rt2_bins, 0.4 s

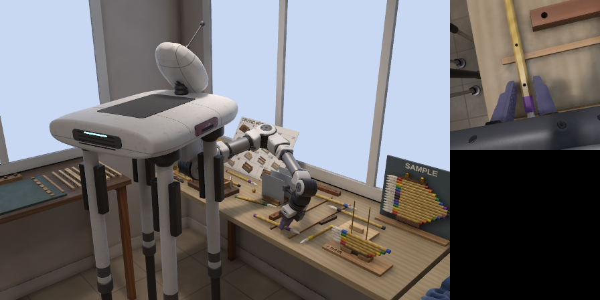R 362 -347 809, 15 41 -90, 94 -34 0, 26. Base. Camera -1072 -856 1665, 83 45 -33, 48 -88 -1

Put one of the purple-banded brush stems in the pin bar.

0 128 128 128 128 128 128 254 128 128 128
